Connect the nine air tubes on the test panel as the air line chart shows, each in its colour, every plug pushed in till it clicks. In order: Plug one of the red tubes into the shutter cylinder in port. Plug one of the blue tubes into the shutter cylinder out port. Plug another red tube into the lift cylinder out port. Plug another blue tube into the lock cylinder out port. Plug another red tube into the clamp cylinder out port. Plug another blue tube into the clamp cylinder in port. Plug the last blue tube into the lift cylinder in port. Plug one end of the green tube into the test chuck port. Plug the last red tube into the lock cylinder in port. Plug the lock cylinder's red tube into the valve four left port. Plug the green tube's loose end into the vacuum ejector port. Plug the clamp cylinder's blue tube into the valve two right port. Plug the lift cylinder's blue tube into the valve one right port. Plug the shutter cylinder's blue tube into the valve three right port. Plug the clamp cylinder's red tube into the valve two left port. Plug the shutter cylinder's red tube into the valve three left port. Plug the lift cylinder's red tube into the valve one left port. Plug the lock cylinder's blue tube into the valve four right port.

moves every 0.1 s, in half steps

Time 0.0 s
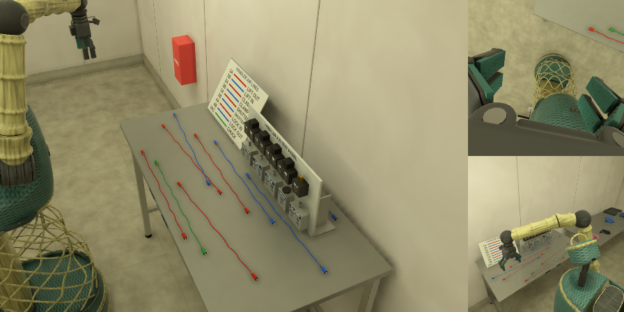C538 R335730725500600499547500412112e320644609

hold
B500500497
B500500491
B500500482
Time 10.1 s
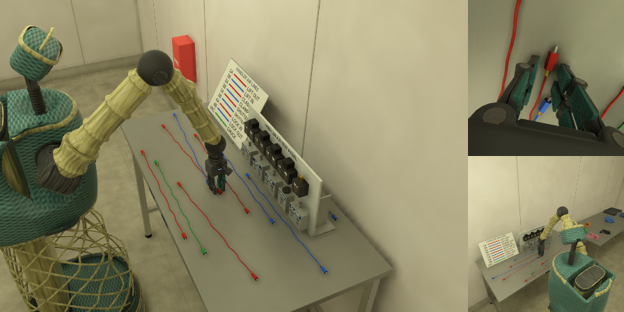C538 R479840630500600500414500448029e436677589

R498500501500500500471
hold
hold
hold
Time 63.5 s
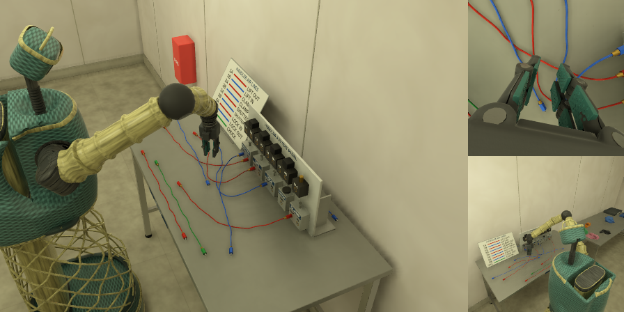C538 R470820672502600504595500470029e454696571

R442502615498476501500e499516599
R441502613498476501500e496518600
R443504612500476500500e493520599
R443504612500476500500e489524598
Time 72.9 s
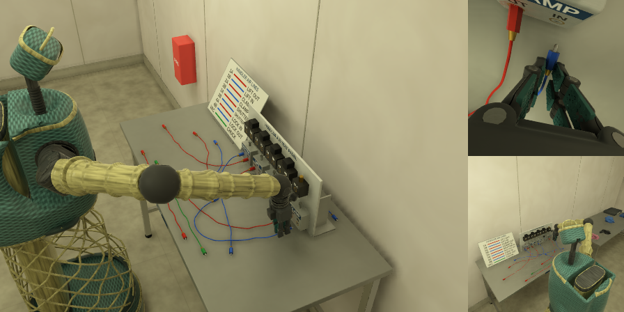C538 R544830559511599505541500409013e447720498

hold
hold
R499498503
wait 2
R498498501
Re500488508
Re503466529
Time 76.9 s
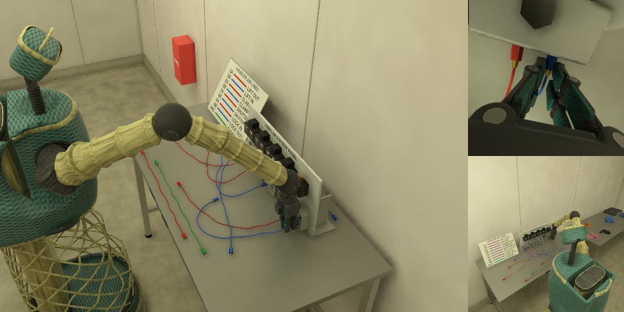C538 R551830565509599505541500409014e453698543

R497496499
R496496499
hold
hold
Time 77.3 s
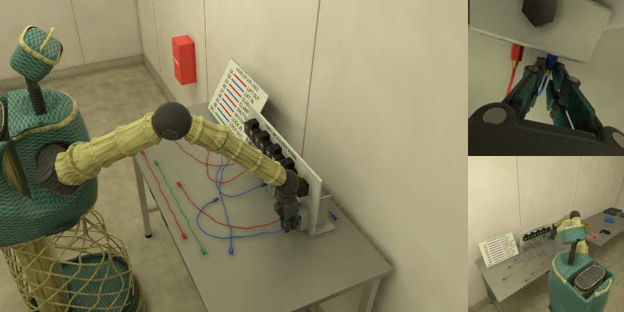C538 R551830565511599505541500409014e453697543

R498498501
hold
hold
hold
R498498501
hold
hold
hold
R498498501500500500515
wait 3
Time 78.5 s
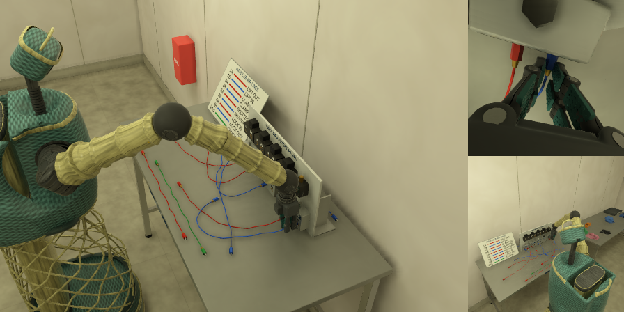C538 R551830565511599505541500409014e453697542

hold
hold
R497494499
R486476494
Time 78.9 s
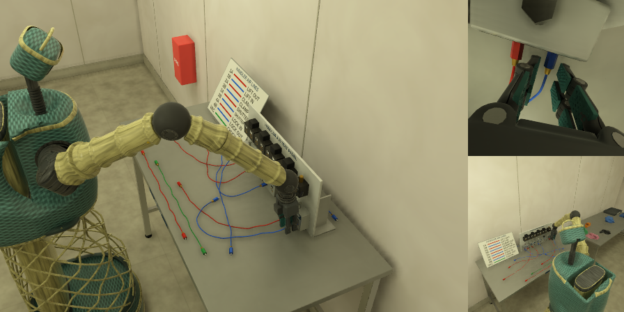C538 R550829564511599505541500409029e452697542

R467454487
R438436475497500503500
R414430466496500508500
R403434459495500510500
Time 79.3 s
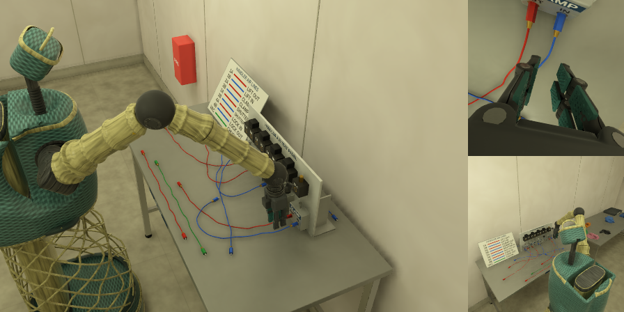C538 R536816558508600503541500409029e442684538

R403442457495500512500
R415452462495500512500
R430460470497500509500
R452472480498500507500
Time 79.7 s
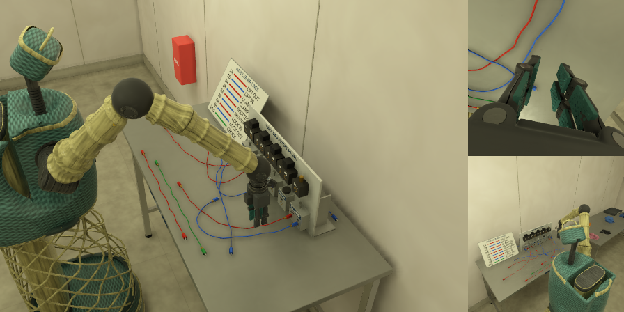C538 R519806550503600501541500409029e428672534

R469482487498500507500
R486492494
hold
hold
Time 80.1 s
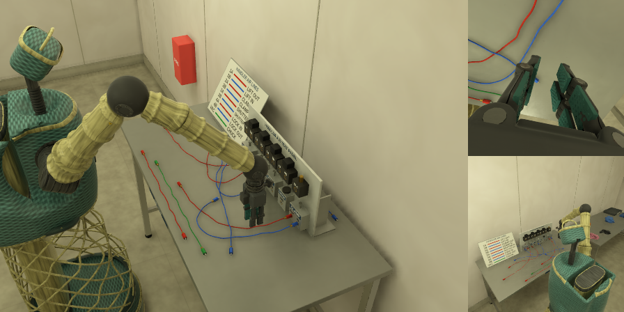C538 R516804549500600500541500409029e425670533

hold
R498498501
R498492501e499494496
R498484501e501484496
R498472501e501472497
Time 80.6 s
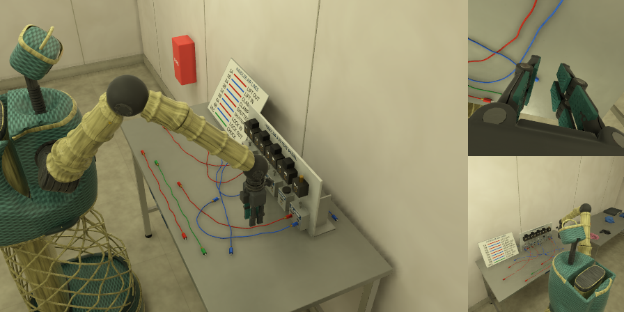C538 R516803549500600500541500409029e425668532

R499462503e500464500
R501452502e498458501
R500446500e494454500
R498450501e496456499
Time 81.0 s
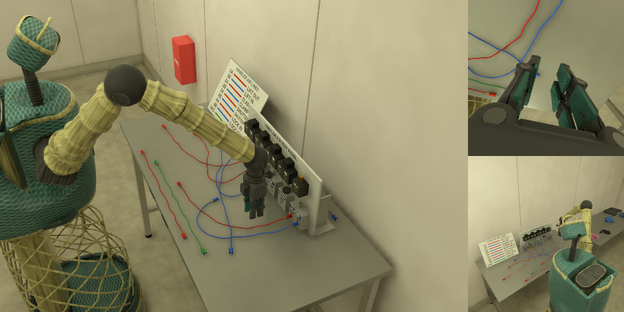C538 R516793549500600500541500409029e424659532

R499456503e500458500
R501460502e502458499
R500460500e502458499
R500456500e500458500
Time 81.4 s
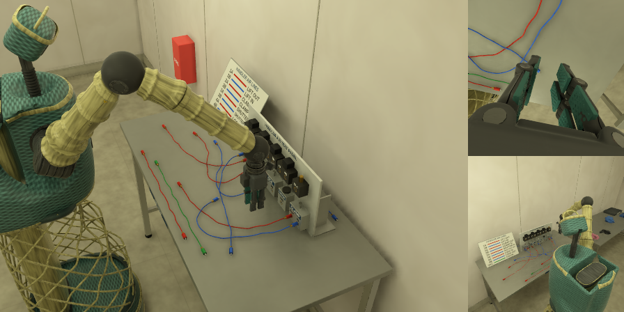C538 R516784549500600500541500409029e424650532

R498454501e498458501
R499458503e500460500
R499458503e500458500
R500458500e500458500
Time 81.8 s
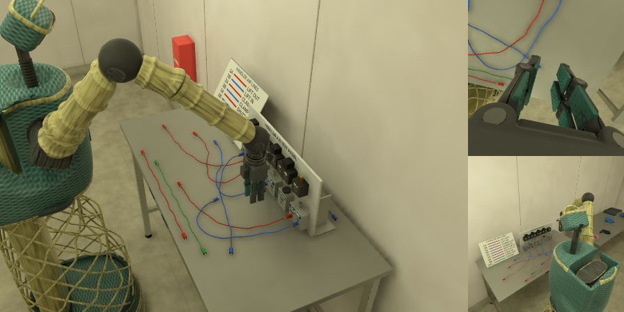C538 R516774549500600500541500409029e424641532

R500460500e500460500
R498462501e500462500
R499460503e500460500
R499458503e500458500
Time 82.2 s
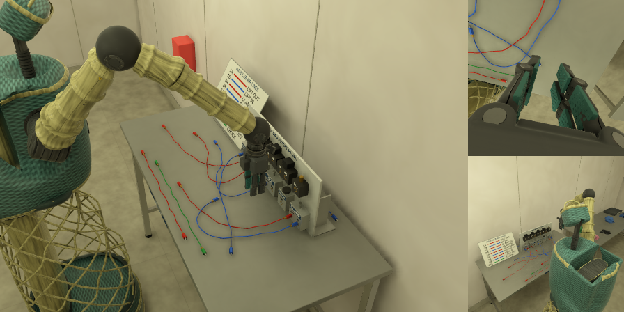C538 R516767549500600500541500409029e424632532

R500458500e500458500
R500460500e500460500
R498462501e500460500
R499464503e502460499
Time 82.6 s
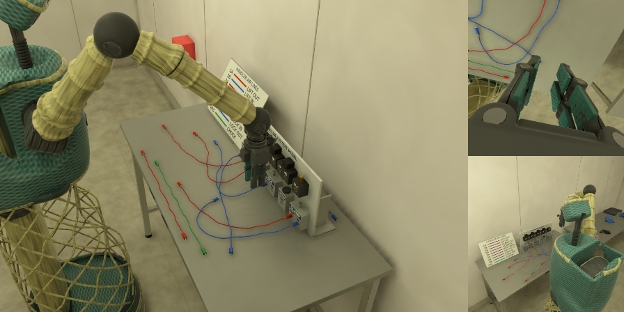C538 R516757549500600500541500409029e424624532

R499470503e506464500
R500480500e504476501
R500492500e500490500
Re498498501
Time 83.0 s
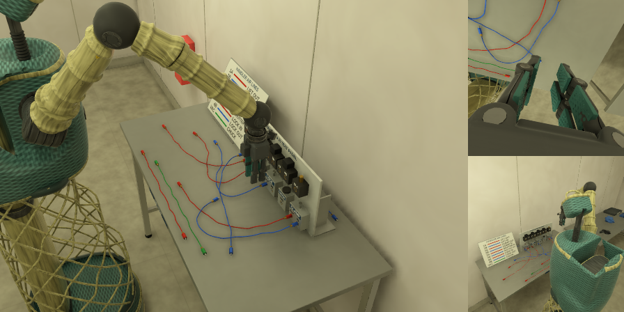C538 R516753549500600500541500409029e425618532

hold
hold
hold
B500500502
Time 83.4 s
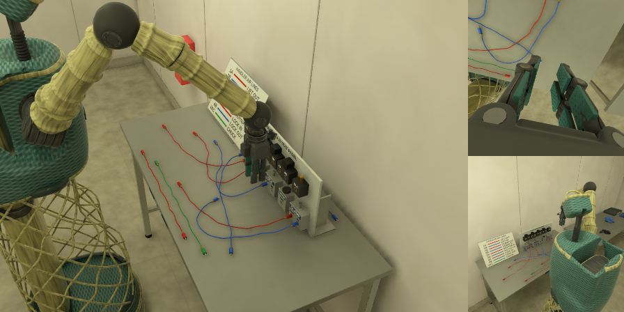C538 R516753549500600500541500409029e425618532

B501500508
B503500516
B505500525
R502498506 B506500533
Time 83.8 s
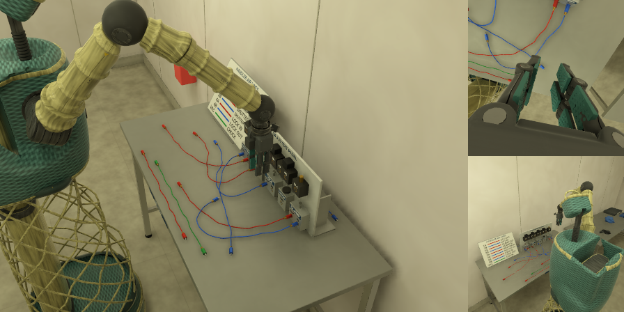C538 R521753562500600501546501411029e430618538

R500498506 B507500541
B508500548
R499498504 B509500555
B510501561
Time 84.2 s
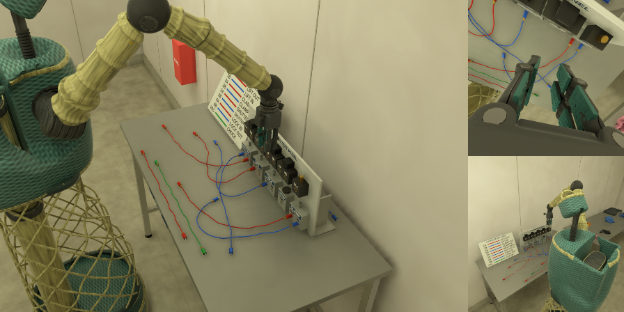C538 R529753596500600500559500419029e442618558

R499500504 B511501567
B512501572
R497498503 B513501575
B514501578
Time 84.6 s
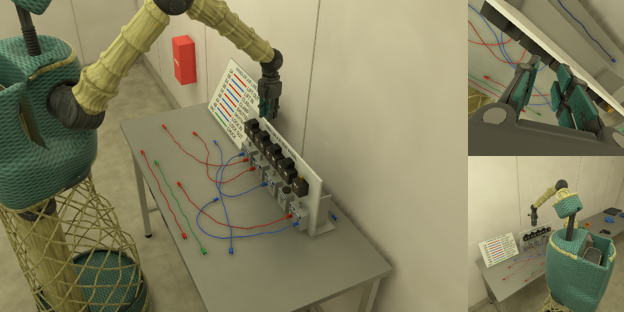C538 R531753648500600500575500434029e454618590

B514501580
B514501582
B514501583
B514501582
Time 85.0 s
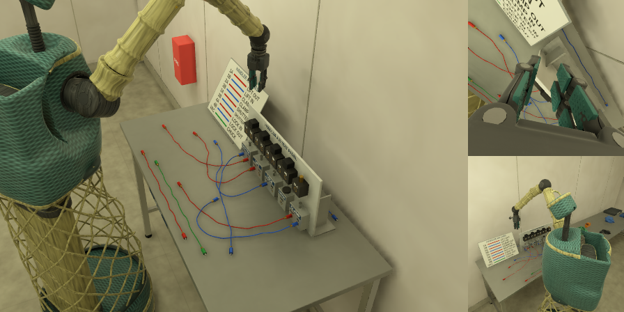C538 R521753705500600500589500455029e460618629

R496498501 B514501581
B513501578
B512501575
B512501571
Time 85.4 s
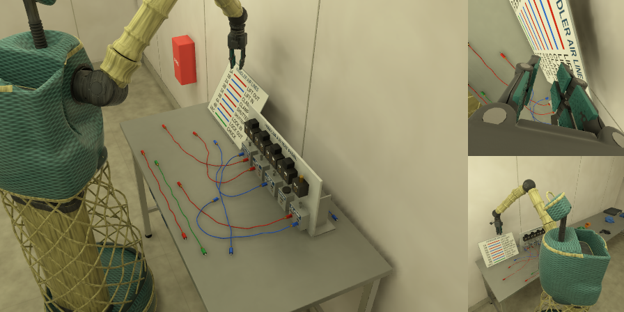C538 R498753754500600500597500477029e456618667

B511501566
R499498498 B510501560
B509501554
B508501546
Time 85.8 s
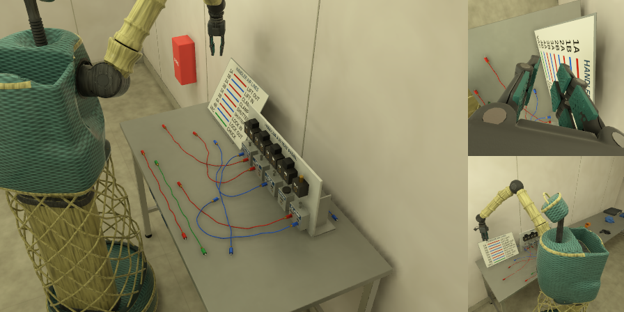C538 R476753784500600500600500492029e447618695

R501498496 B507501539
B505501531
B504501522
B503501514
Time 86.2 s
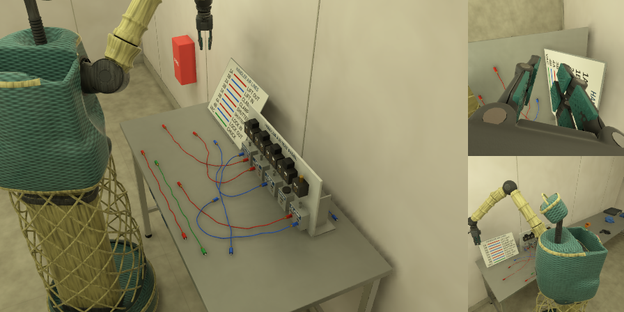C538 R460753801500600500600500503029e441618709

R503498495 B501501506
B496501501
B489501498
R499496496 B482501498
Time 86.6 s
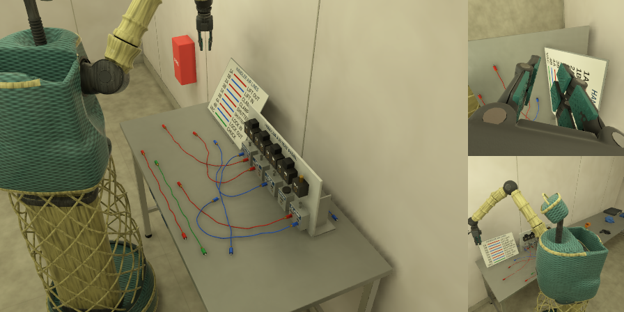C538 R461753799500600500600500502029e441618707

B475500499
B467500499
B461500497
B454500495
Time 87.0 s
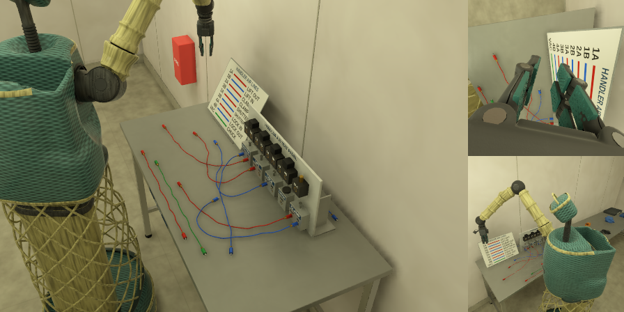C538 R463753780500600500600500501029e441618692

B448500494
B443500492
B439500491
B435500490
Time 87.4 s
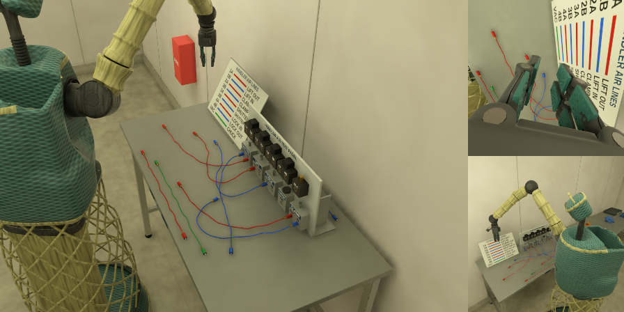C538 R466753755500600500600500498029e442618665

B432501489
B430501488
B429501489
B428501488
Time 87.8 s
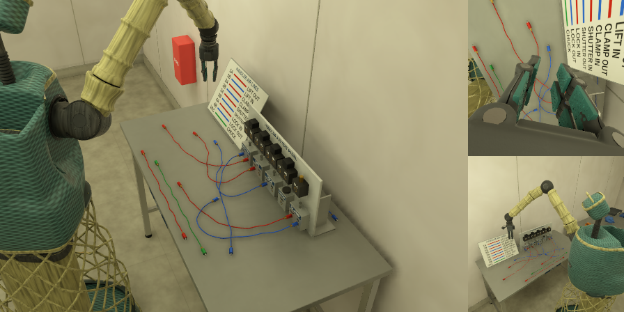C538 R471753714500600500600500494029e443618630

B429501488
B429500489
B431500489
B434500488
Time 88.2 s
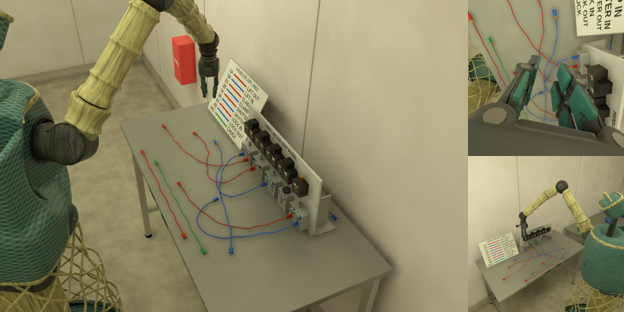C538 R472753679500600500600500490029e441618595

B438500488
B442500489
B447500489
B453500491
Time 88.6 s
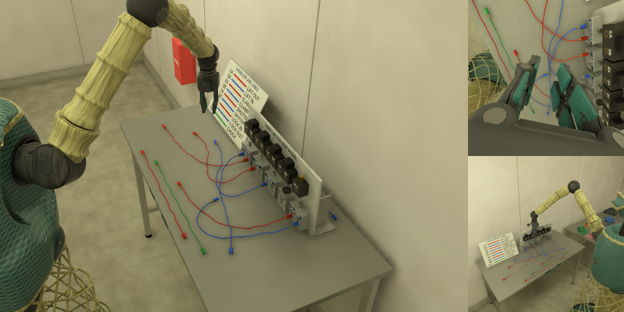C538 R473753650500600500599500487029e439618566

B459500492
B465500493
B472500494
B480500496
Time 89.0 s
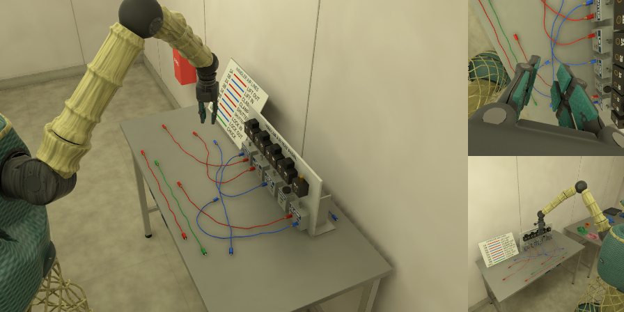C538 R473752634500600500599500486029e438618548

B488500497
hold
B502500494
B508500486
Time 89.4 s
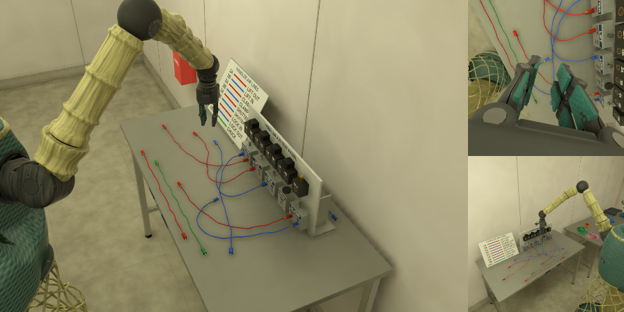C538 R474753630500600500599500484029e438618545

B515500476
R501500497 B521499466
R502502499 B526499456
B532499449
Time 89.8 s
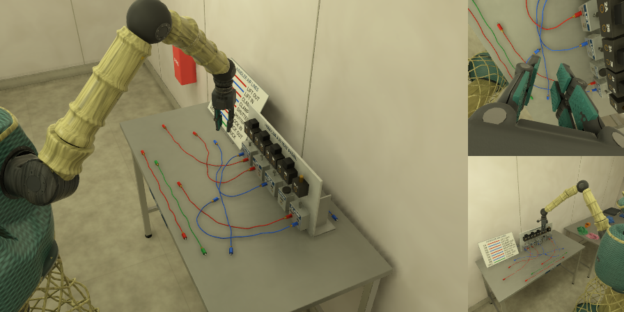C538 R491753620500600500596500473029e445618540

R502500499 B536498442
B540498434
B544497430
R499500498 B547497424
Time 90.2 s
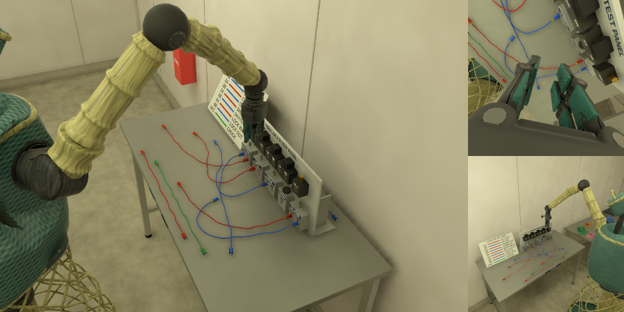C538 R516753601500600500590500457029e457618529

B548497422
R500500500 B549496421
B550496419
R499498498 B549496422
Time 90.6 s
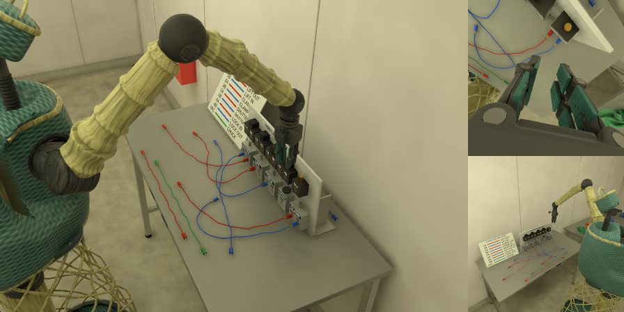C538 R543753568500600500577500437029e469618513

B548496423
B547497425
B544497430
B540497434
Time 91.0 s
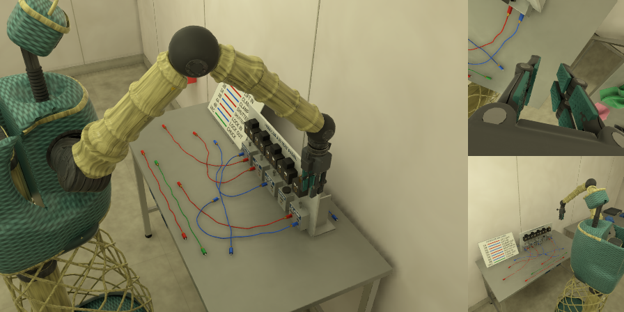C538 R561753532500600500561500421029e476618495

B537498441
R496498501 B532498450
B527498456
R497498503 B521499466
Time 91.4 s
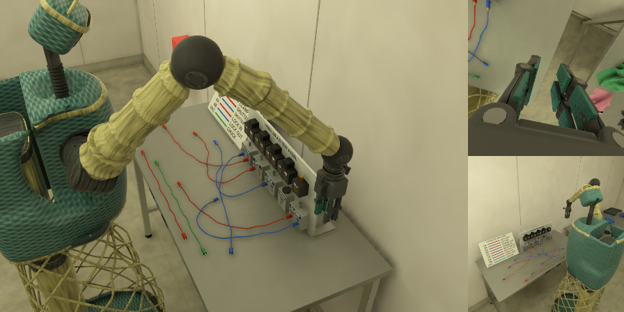C538 R569753505500600500547501412029e479618482

R497496503 B516499476
B509499485
R500498506
hold
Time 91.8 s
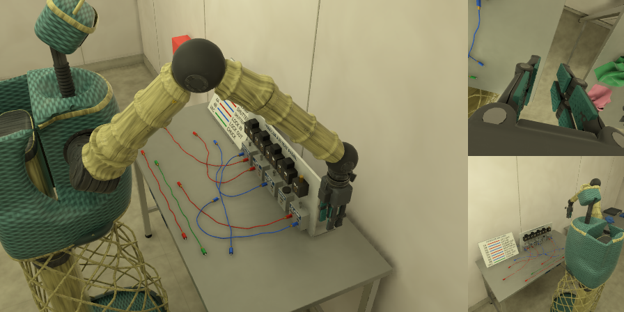C538 R571753498500600500543501410029e480618478

hold
hold
hold
hold
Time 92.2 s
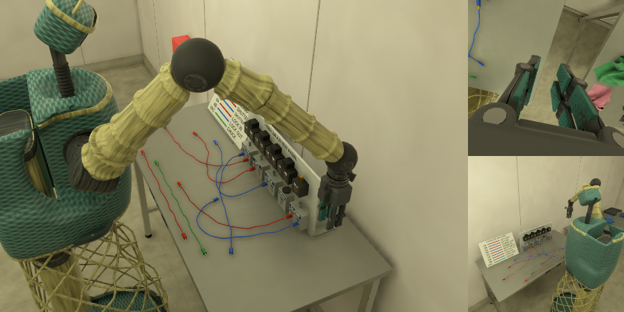C538 R571753497500600500543500410029e480618479

R498498501
hold
hold
hold
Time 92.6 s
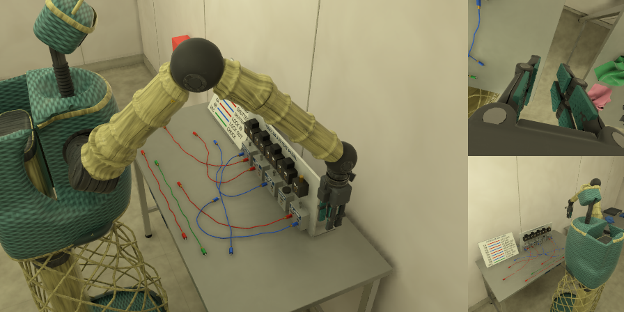C538 R570753497500600500543500410029e480618479

R506498525500512500500 B500500500
R515498556500526500500
R524496591497540499500
R529496612497552499500
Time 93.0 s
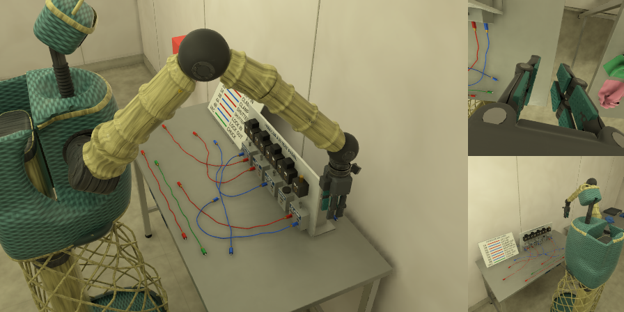C538 R574752511500600500521500402029e482618490

R533494624497558499500
R533496626497560499500
R534496623498560501500
R534496623500558500500
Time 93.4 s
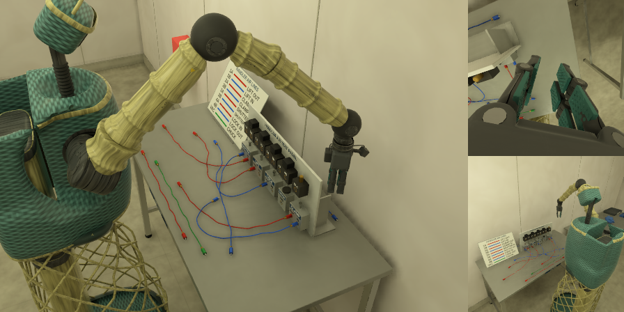C538 R581752534499600498482497402029e487621520

R535496625499558498500
R533496624499560498500
R532496622500560500500
R534498621500558500500
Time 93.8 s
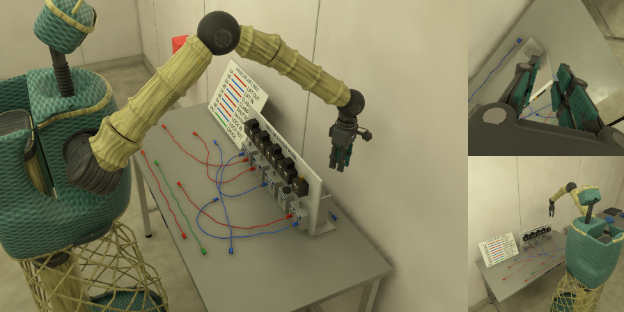C538 R588751562498600497441496420029e489629546

R534504621498558501500
R533516618500556500500
R530548602500548500500
R524580576500536500500
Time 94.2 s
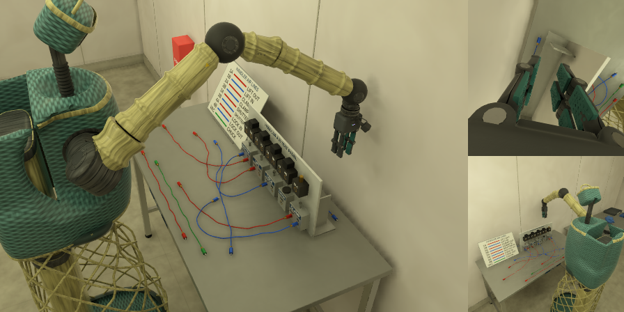C538 R596758589495600497412494453029e492645566

R517610541502520499500
R511624513502508499500
R504628501
R504628499
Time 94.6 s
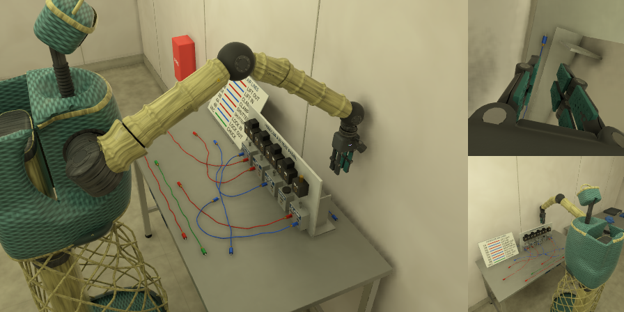C538 R598785593494600498409494459029e500662571

R504628499
R506626498
R505610496
R503590495
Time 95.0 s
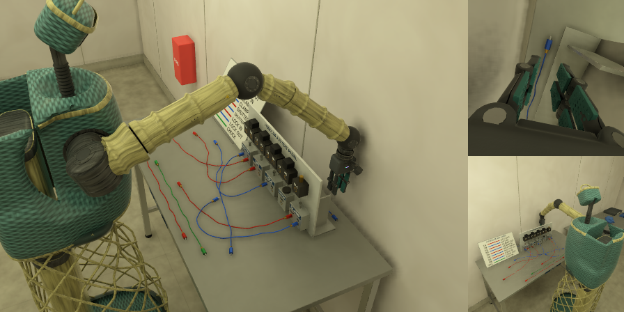C538 R599807594494600498409494459029e507679572

R501564496
R501542497
R501520497
hold
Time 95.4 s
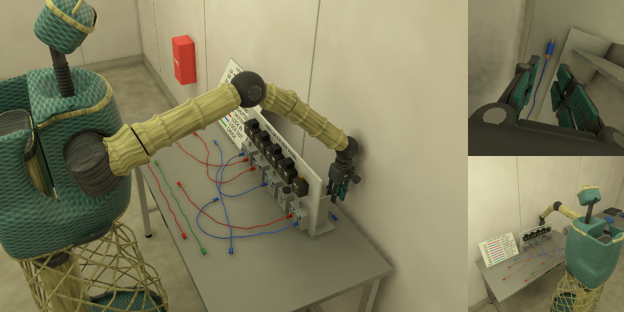C538 R599818593495600498409494459029e509687572

hold
hold
hold
hold
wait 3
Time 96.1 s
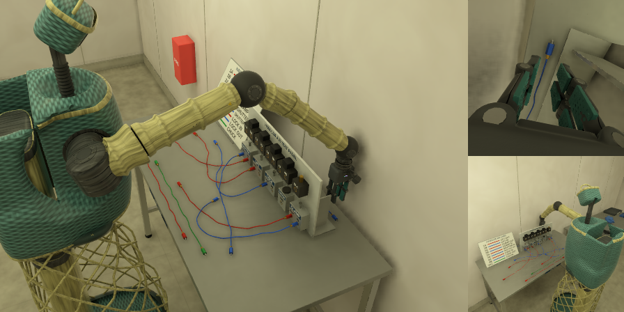C538 R599818593495600498409495459029e509686572

R499512498
R497526499
R493544498
R493554498
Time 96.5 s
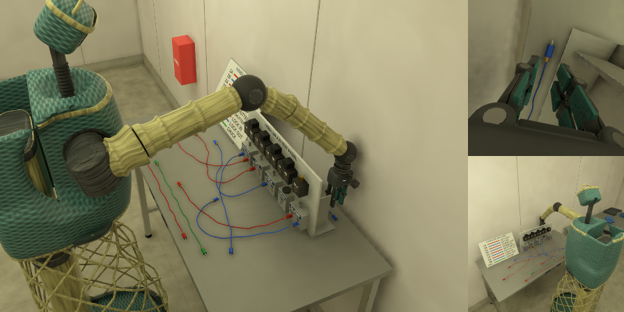C538 R598825593495600498409494459029e510690572

R493558498
R496556501
R498550501
R500540500
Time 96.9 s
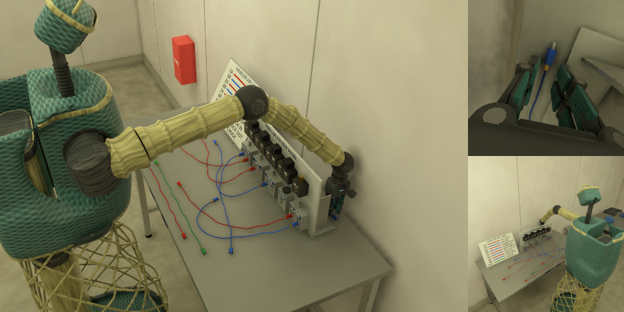C538 R597835593495600498409494459029e512699572

R500528500
R497518499
R500508500
hold
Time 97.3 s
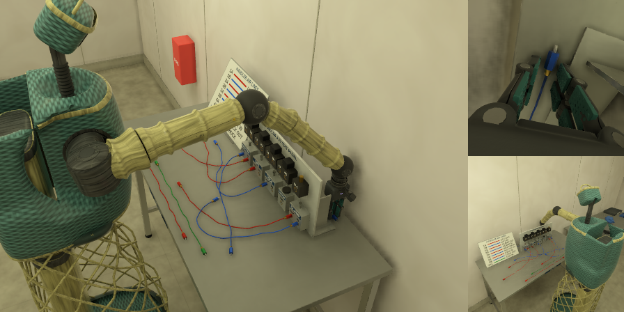C538 R598840593495600498409495459029e513703572

hold
hold
R498500501500500500471
hold
hold
